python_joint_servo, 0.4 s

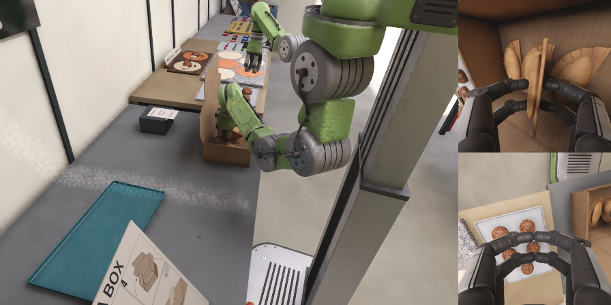R joints 50 10 83 14 66 -148 -76, 404 -545 193, 0 14 -99, 2 99 14, 0, tips 19 -7 130, 18 6 131, -18 6 130, -18 -7 130. L joints -47 -9 51 59 37 -86 -9, 412 -232 49, 18 -47 -86, -11 86 -50, 16, tips 19 17 130, 18 -16 129, -18 -15 129, -18 15 129. Torso joints 704. Base. Camera 95 776 697, 23 -78 -58, -94 -32 7
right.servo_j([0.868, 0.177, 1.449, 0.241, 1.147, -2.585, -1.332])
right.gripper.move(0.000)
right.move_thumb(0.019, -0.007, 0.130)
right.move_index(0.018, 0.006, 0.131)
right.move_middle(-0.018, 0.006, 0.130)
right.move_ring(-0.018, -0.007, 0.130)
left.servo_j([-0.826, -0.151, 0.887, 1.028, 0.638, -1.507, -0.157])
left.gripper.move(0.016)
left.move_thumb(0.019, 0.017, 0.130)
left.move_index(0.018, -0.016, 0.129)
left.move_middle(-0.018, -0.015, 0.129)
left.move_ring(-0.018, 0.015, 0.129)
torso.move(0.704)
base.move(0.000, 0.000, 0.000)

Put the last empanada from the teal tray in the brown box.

right.move_thumb(0.019, -0.006, 0.129)
right.move_index(0.018, 0.003, 0.129)
right.move_middle(-0.018, 0.003, 0.129)
right.move_ring(-0.018, -0.005, 0.129)
left.servo_j([-0.824, -0.157, 0.887, 1.032, 0.638, -1.503, -0.160])
left.gripper.move(0.001)
left.move_thumb(0.019, 0.015, 0.129)
left.move_index(0.018, -0.013, 0.128)
left.move_middle(-0.018, -0.013, 0.128)
left.move_ring(-0.018, 0.013, 0.129)
